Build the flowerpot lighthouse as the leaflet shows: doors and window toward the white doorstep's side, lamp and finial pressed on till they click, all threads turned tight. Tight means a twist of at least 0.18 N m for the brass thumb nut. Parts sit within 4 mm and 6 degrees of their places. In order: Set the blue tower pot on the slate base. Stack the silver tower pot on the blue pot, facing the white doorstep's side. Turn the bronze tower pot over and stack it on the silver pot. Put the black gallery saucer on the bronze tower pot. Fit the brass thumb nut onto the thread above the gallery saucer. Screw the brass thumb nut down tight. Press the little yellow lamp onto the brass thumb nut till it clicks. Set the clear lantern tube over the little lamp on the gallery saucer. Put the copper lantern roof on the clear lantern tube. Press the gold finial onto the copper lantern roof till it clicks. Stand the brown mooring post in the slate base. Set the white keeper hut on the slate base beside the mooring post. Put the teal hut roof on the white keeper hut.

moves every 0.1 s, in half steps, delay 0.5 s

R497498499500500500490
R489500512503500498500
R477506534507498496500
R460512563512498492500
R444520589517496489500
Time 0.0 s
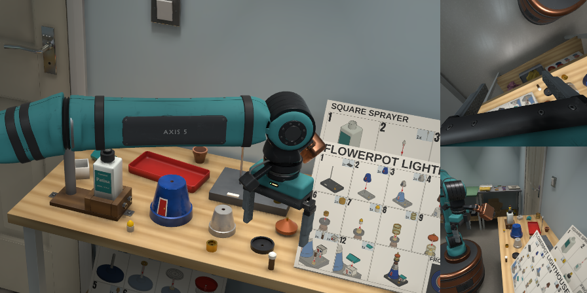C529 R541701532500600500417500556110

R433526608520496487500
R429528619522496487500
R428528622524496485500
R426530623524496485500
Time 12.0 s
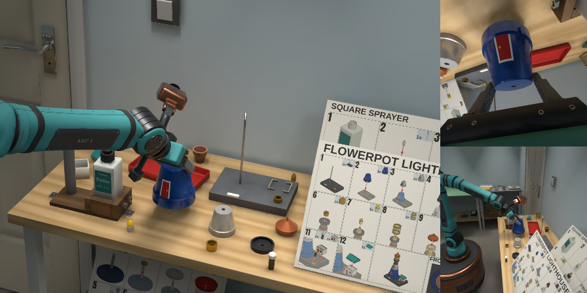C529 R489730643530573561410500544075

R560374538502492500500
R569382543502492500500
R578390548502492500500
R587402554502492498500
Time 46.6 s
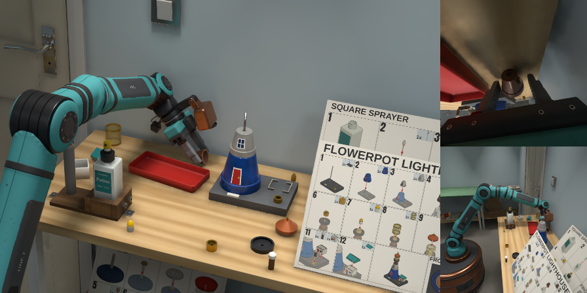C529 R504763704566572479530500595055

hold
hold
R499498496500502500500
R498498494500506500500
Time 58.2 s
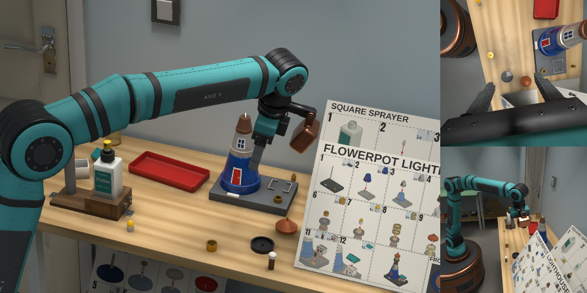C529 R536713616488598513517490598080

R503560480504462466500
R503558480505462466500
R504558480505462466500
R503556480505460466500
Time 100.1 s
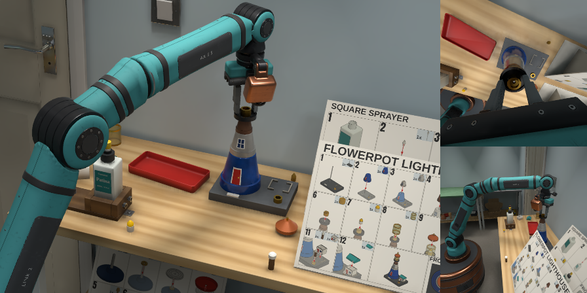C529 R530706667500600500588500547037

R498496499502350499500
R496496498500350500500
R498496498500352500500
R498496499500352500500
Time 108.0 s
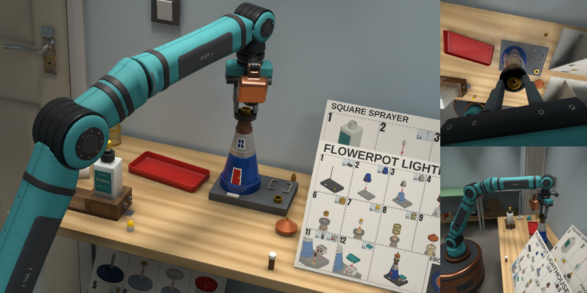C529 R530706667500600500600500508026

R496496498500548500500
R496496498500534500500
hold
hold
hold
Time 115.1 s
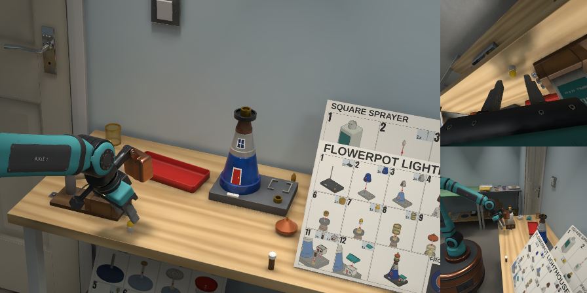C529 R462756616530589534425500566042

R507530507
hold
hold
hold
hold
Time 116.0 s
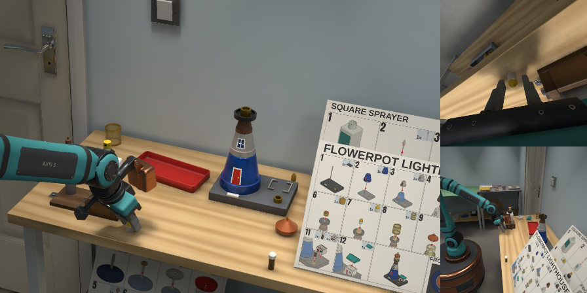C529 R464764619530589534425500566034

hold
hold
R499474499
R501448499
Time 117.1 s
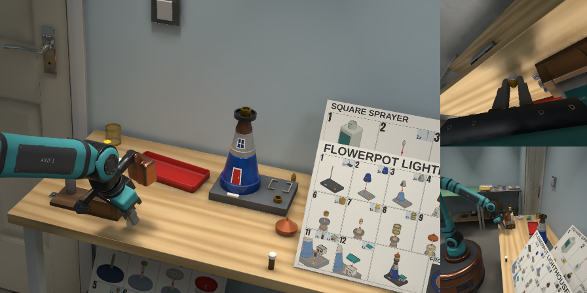C529 R464756619530589534425500566016

R587388549500498500500
R590398562
R594408570502496499500
R597416578
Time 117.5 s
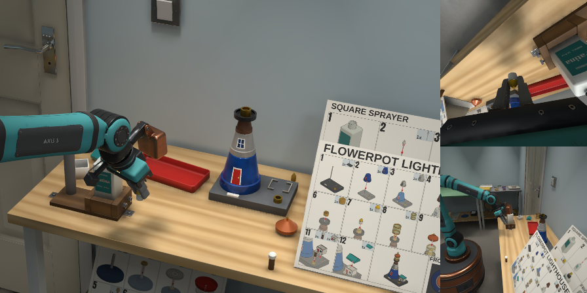C529 R472736620529589534424500565016

R596422581
R598426585502498499500
R599430587
R601432588500498500500
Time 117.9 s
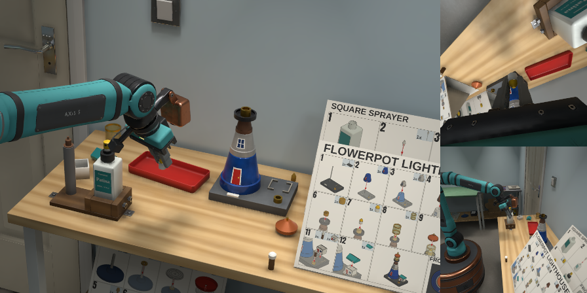C529 R486719628529589534423500564016

R599434590500498500500
R600434592
R598440590502496499500
R594460586
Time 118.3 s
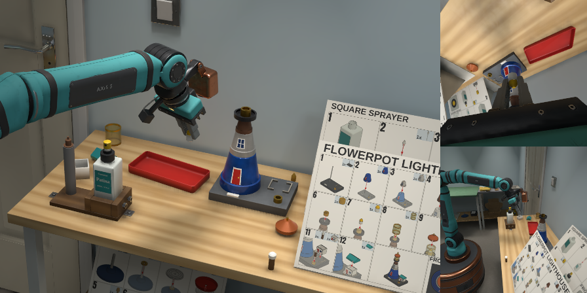C529 R501706641528589535422500563016

R584486577
R560516554
R535536531
R514532515
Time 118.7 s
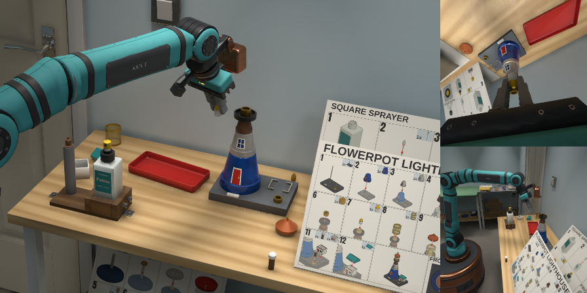C529 R517696656527590535422500562016

hold
hold
hold
hold
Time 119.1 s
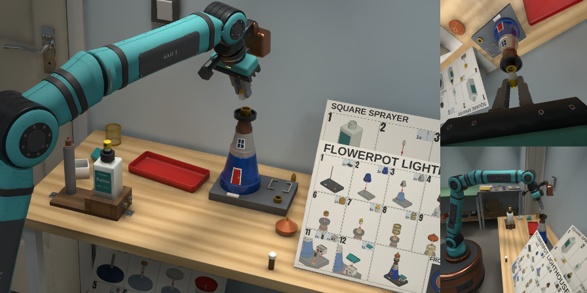C529 R530695667527589536421499561016

hold
R498508497499500498500
R498516497497500500500
R496522498
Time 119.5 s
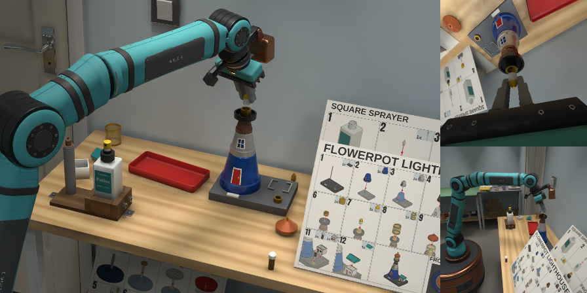C529 R531698668527589536421499561016

R496520498
R497516500
R499510498
R500508500
R500510500
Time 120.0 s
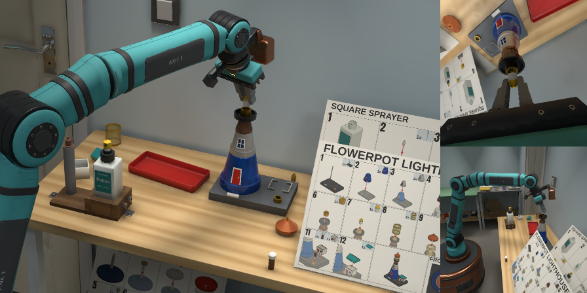C529 R531700668528589535421500561016

R501514502
R501516502
hold
R501516502
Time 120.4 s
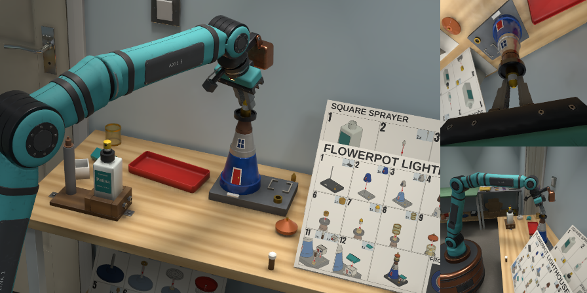C529 R531702668528589535421500561016

hold
hold
R500510500
R500504500
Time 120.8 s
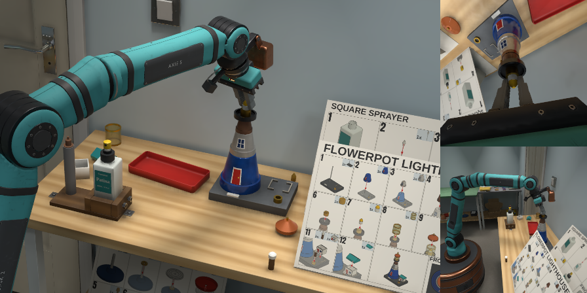C529 R531703668528589536421500561016

R499500498
R499496498
R499494498
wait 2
R499496498
R499498498500500500512
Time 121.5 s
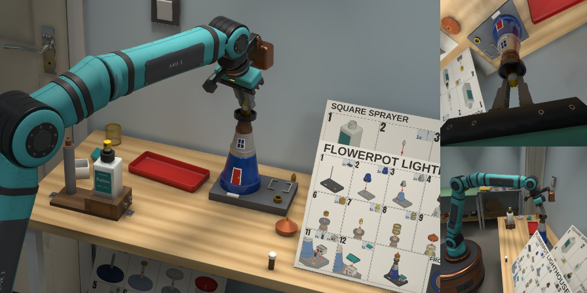C529 R531703668527590535421500561017

hold
hold
hold
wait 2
R492476493
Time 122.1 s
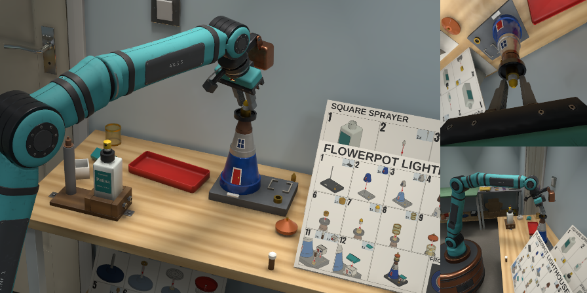C529 R531703668527590535421500561029

R487454490
R476432486
R466424489502498499540
R441444508502496499540
R415470530502492499536
R395500550503490498500
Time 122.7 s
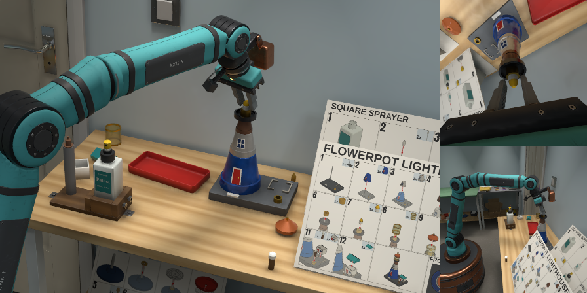C529 R531700668527590535421500561029

R384522562503490498500
R380536567503490498500
R382542568503488498500
R382546569503488498500
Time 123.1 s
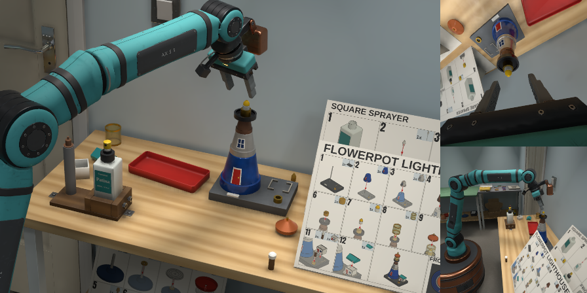C529 R523691668527589536420500560072

R382548568504488499500
R384552567504488500500
R386556566504488500500
R387560565504488500500
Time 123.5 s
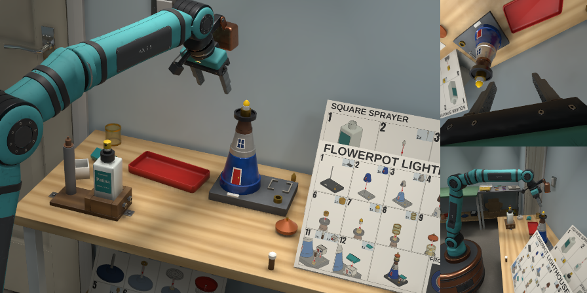C529 R505696679526588539417501555072

R387562565504488500500
R389566564504488500500
R391568563504490500500
R392570562504490498500
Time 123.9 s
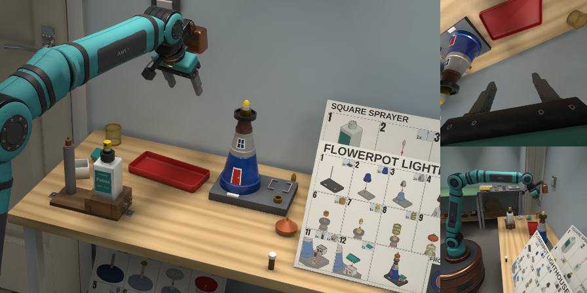C529 R487705690525587542413501550072

R394574561504488498500
R396576561504488500500
R395578559504488500500
R397576559504488500500
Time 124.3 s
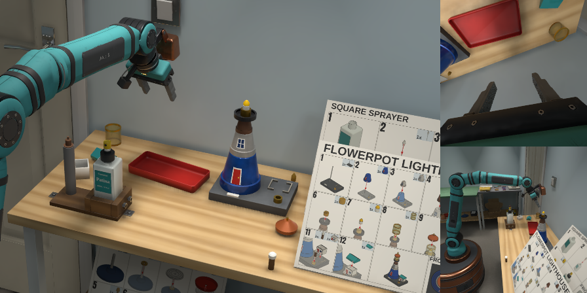C529 R471714699523586545411500545072

R399580558504488498500
R413582557504490498500
R430586553504492500500
R457580544
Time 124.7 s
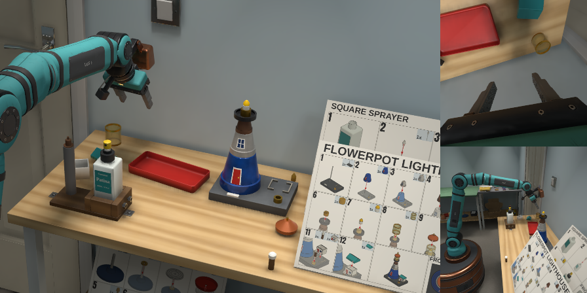C529 R453727710521585548408500539072

R477566532
R493540517
R498520507
hold
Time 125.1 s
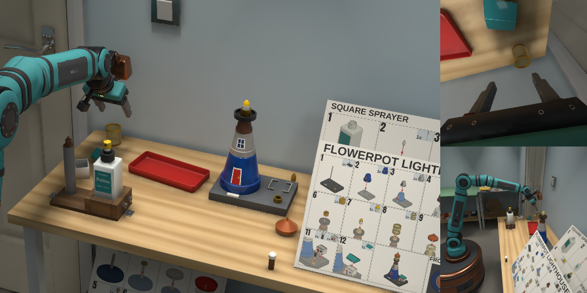C529 R440739719519584550406501534072

hold
hold
hold
hold
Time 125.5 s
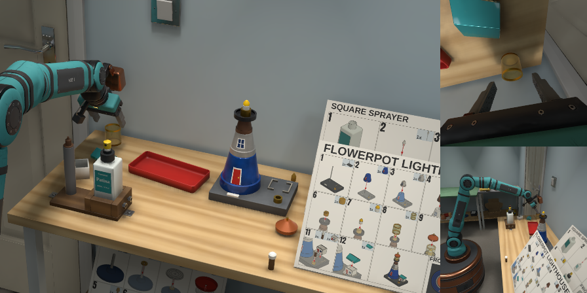C529 R436750724518584551406500533072

R501496497
hold
R503496497
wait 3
R503510503
R507522508
R509536514
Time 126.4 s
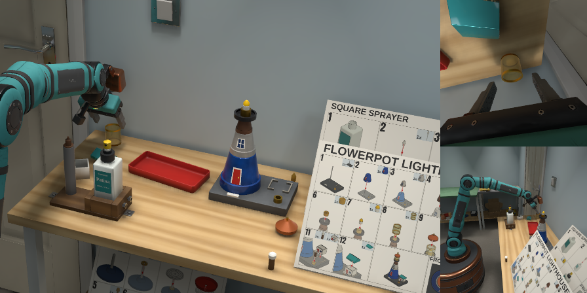C529 R436750724517584552405500533072

R510540516
R507538514
R506528511500500500492
R504516505
R503508501
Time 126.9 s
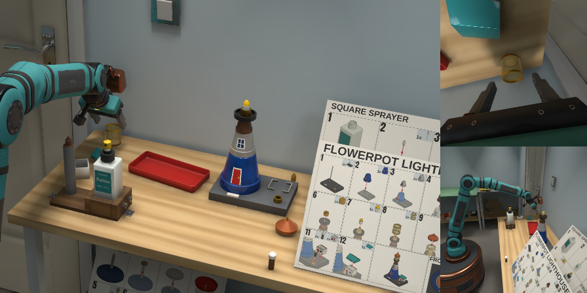C529 R436752725517584552405500533072

hold
hold
R499498498500500500460
R499498498500500500460
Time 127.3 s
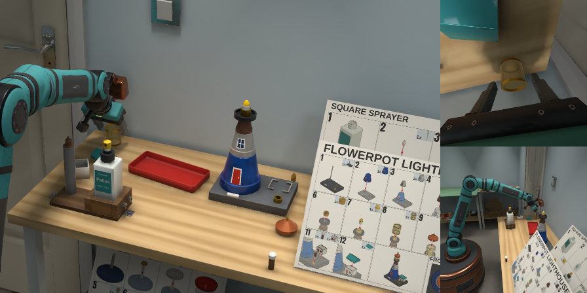C529 R437758727517584551405500533064

R499496498500500500460
R501496497500500500490
R501496497500500500490
R501496497500500500490
